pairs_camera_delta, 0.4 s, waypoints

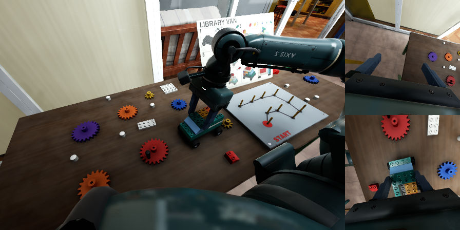R 81 8 429, -18 75 63, -50 -62 60, 63. L -509 4 76, -25 21 94, 90 -31 31, 110. Base. Head -26 46. Camera 398, 0 -70 -72

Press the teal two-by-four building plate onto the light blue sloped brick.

R: position x=+0 y=+0 z=+0 rotation rx=+0.0 ry=-0.1 rz=+0.1 grip=+11 | L: position x=+0 y=+0 z=+0 | base forward=+0 left=+0 turn_left=+0.0 | head pan=+0.1 tilt=+0.0
